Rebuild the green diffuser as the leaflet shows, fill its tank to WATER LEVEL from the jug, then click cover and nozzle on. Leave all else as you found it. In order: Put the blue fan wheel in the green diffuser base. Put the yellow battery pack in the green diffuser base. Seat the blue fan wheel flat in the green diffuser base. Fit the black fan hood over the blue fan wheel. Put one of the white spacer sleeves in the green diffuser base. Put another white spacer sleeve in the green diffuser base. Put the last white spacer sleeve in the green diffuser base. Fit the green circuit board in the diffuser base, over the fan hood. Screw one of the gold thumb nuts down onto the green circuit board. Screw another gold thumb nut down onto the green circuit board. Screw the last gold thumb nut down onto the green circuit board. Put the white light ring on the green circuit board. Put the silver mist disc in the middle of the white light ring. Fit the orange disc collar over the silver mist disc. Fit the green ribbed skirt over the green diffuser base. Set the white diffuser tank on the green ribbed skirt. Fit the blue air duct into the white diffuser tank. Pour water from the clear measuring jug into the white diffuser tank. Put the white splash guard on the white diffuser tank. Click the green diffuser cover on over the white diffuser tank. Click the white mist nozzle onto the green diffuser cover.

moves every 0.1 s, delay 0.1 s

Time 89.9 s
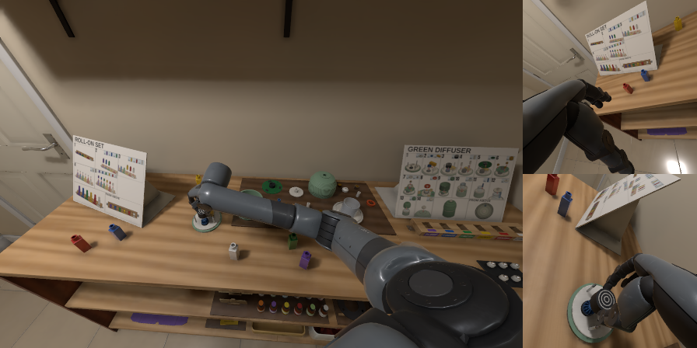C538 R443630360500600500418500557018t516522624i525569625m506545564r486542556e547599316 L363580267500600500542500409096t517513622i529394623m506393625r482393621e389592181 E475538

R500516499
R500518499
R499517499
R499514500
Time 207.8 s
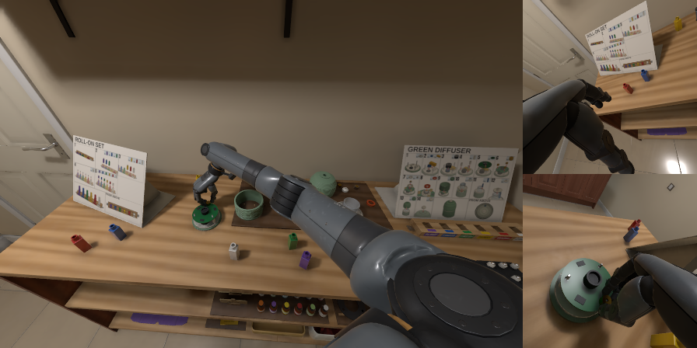C538 R443637377500600500409500458012t517530624i525561625m506556625r487540566e519576323 L363580267500600500542500409096t517513622i529394623m506393625r482393621e390592181 E475538

Rt501511497i500495499m500498498r500500497
Rt500508498i500496499m500499498
R500500500500502500500t500508498m500497498r500500497
R500500500500511499500t500508498i500496499m500496498r500500497
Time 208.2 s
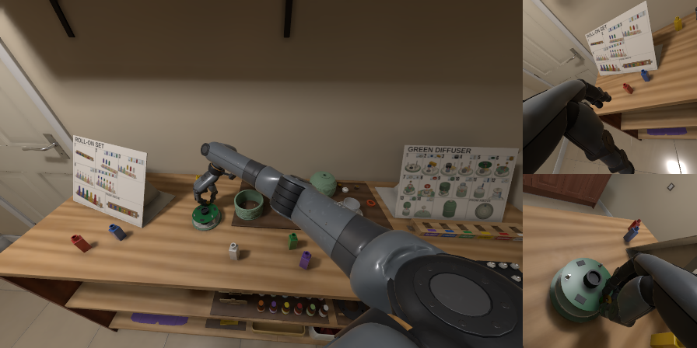C538 R443637377500600500409500458010t517532623i525561624m506556625r487540564e518576323 L363580267500600500542500409096t517513622i529394623m506393625r482393621e389592181 E475538

R500500500500522499500t501509498r500500497
R501500499500527500500r500500497
R501501499500530500500t502511497i500495499m500496498r500500497
R500501498500538500500t502512496i499494498m500495497e529527491
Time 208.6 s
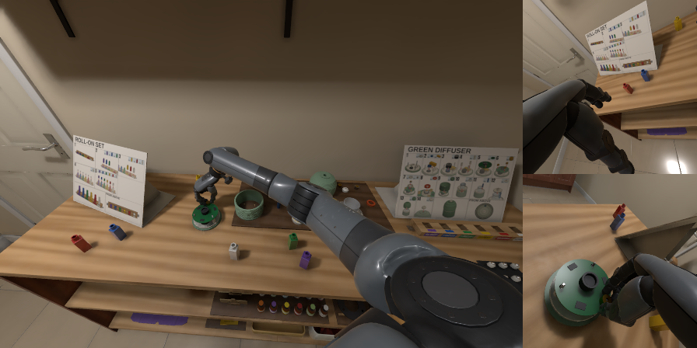C538 R443637377501600500400501491009t516533623i525561624m506556624r487540560e534586323 L363580267500600500542500409096t517513622i529394623m506393625r482393621e389592181 E475538

R499501498501546500500i499493498r500501498
R499501498501550500500r500501498
R499501498500550500500m500495498
R498501499500550500500r500501499
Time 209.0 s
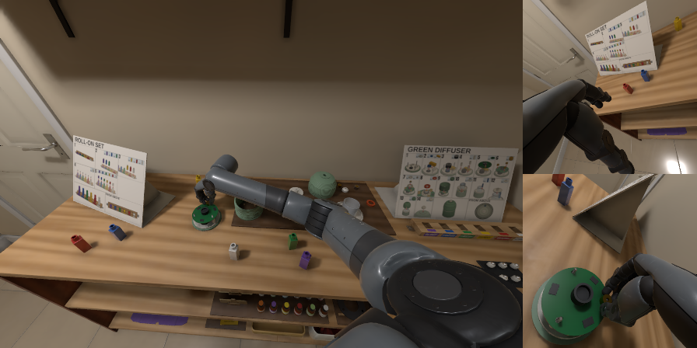C538 R443637377501600500413501549008t516533623i525560624m506556624r487541558e541594319 L363580267500600500542500409096t517513622i529394623m506393625r482393621e389592181 E475538

R498501499501551499500
R499501499501552499500
R499501499501551499500
R499500500500551498500e454490492
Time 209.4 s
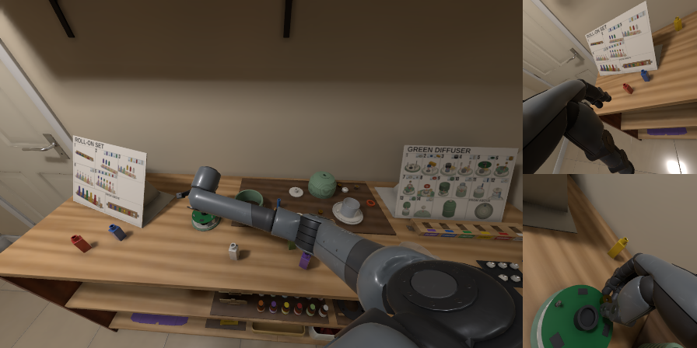C538 R443637377499600499482500598008t516533623i525560624m506556624r487542557e527601312 L363580267500600500542500409096t517513622i529394623m506393625r482393621e389592181 E475538

R499500500500551498500
R499500501500551498500
R500500500500545498500e448464491
R500500498500526498500
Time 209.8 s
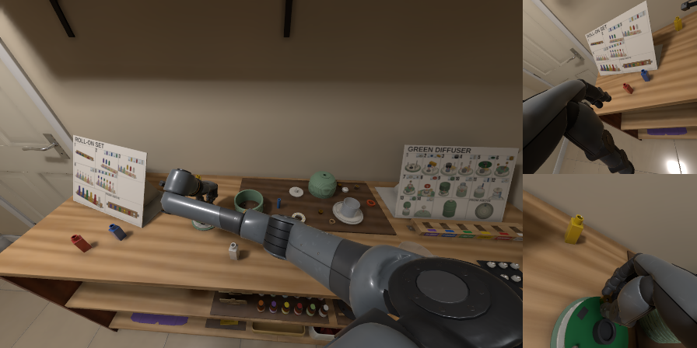C538 R443637377499600499547501588008t516533623i525560624m506556624r487542557e510594309 L363580267500600500542500409096t517513622i529394623m506393625r482393621e389592181 E475538

R501499499t504512497r500501499
Rt503509498i500494498m500497499
Rt503508498i500495498
Rt502508498m500498499
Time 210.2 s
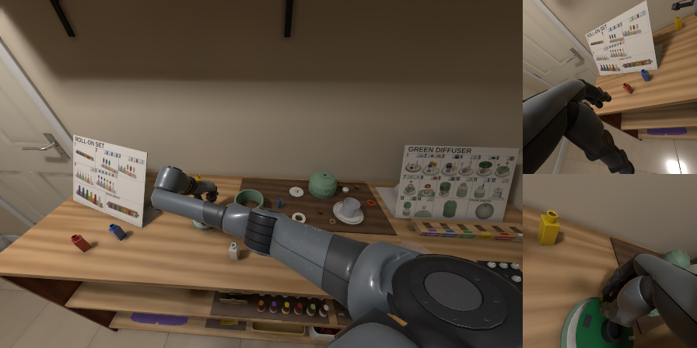C538 R443637377500600499566500575009t517533623i525560625m506555624r486543556e503587307 L363580267500600500542500409096t517513622i529394623m506393625r482393621e389592181 E475538

Rt501508498m500498499
Rt500504499i500498499m500499499
Rt500499500i500500501m500500499
Ri500501500m500501500
Rt500498500i500501500m500502500
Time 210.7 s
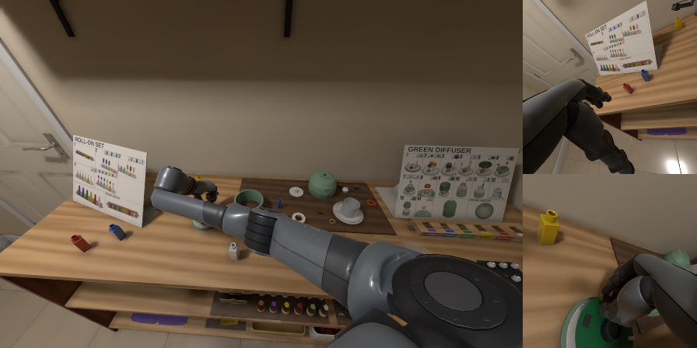C538 R443637377500600499566500575012t517531624i525562625m506557624r486543556e503587307 L363580267500600500542500409096t517513622i529394623m506393625r482393621e389592181 E475538

Rt500498500i500502499m500502500
Rt500497500i500503500m500503500
Rt500498500
Ri500501500m500505500r500499503
Rm500505500r500499505
Rt500501500r500500506
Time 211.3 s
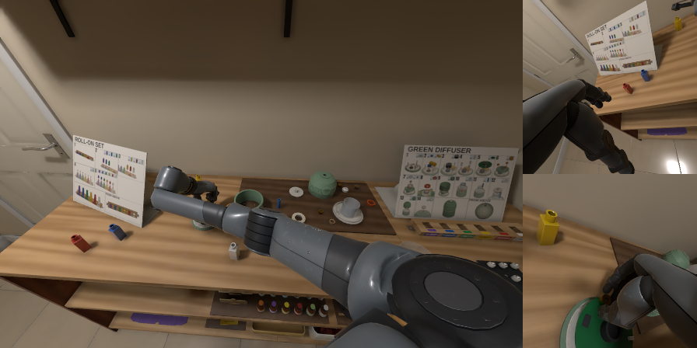C538 R443637377500600499566500575019t517528624i525565624m506563624r487542559e503587307 L363580267500600500542500409096t517513622i529394623m506393625r482393621e389592181 E475538

R500497500500485500500m500502501r500499505
R500493500500465501500r500499505
R502493500500454501500
R502496500500450501500r500499503
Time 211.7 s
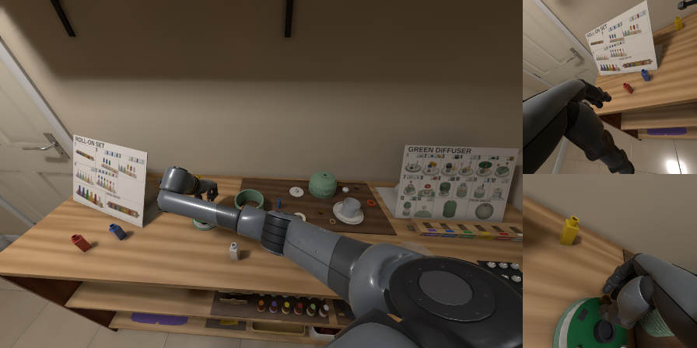C538 R443634377500600500528500596019t517529624i525565624m506565625r487541565e518595312 L363580267500600500542500409096t517513622i529394623m506393625r482393621e390592181 E475538

R501500500499449500500
R500503500499449500500
R499503500499449501500
R500502500499449502500
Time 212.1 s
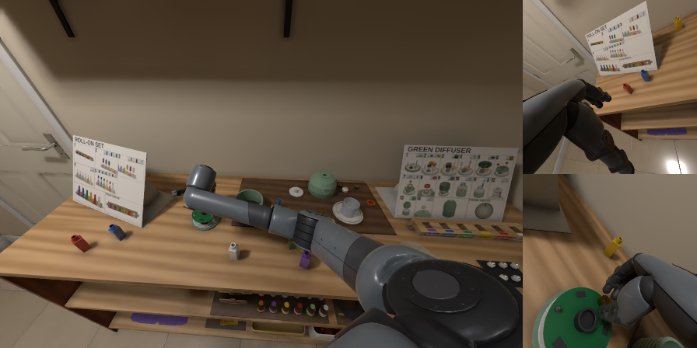C538 R443635377501600500452501588019t517529624i525565624m506565625r487540566e536598316 L363580267500600500542500409096t517513622i529394623m506393625r482393621e390592181 E475538

R501500500499449502500
R502499501499449501500
R501498502499450501500
R500499502499451501500
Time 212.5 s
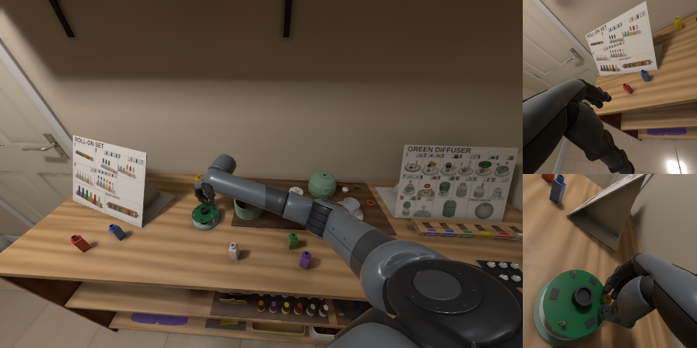C538 R443636377502600500404501529019t517529624i525565624m506565625r487540566e540591321 L363580267500600500542500409096t517513622i529394623m506393625r482393621e389592181 E475538

R499499502499456502500
R499499501499465502500
R499500501499471501500
R500501501499473500500
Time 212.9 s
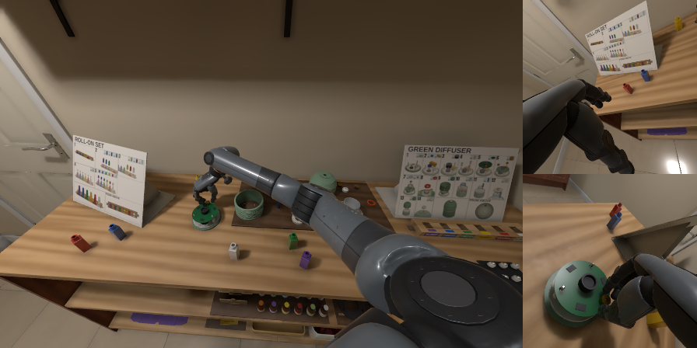C538 R443636377500600500404500473019t517529624i525565624m506565625r487540566e527581324 L363580267500600500542500409096t517513622i529394623m506393625r482393621e389592181 E475538

R499501499499482500500
R499502498500493500500
R501502500
hold
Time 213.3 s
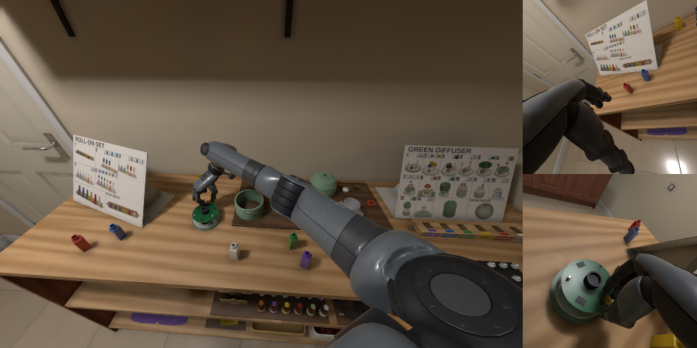C538 R443637377500600500409500458019t517529624i525565624m506565625r487540566e519576323 L363580267500600500542500409096t517513622i529394623m506393625r482393621e390592181 E475538

hold
hold
hold
hold
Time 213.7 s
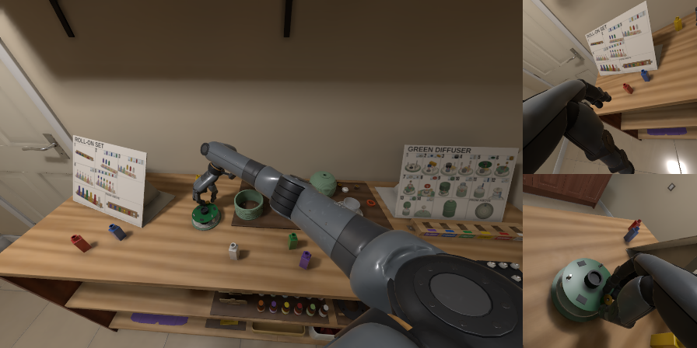C538 R443637377500600500409500458019t517529624i525565624m506565625r487540566e518576323 L363580267500600500542500409096t517513622i529394623m506393625r482393621e390592181 E475538

Rt500504500i500497500m500495500
Rt500505500i500496500
Rm500494500
Rt500504500m500494500
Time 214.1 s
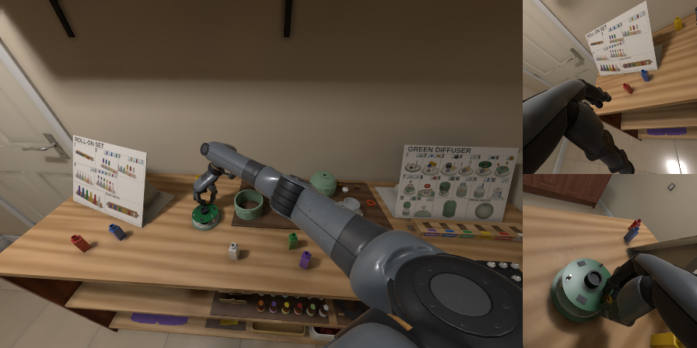C538 R443637377500600500409500458012t517533624i525562625m506560625r487540566e518576323 L363580267500600500542500409096t517513622i529394623m506393625r482393621e389592181 E475538

Rt500502499i500499500m500498499
Rt500507498i500497499m500498498r500500499
Rt501510497i500496499m500497498r500500497
Rm500496498
R500500500500504500500i500496499m500495498r500500497
R500500500500515500500i500495499r500500497
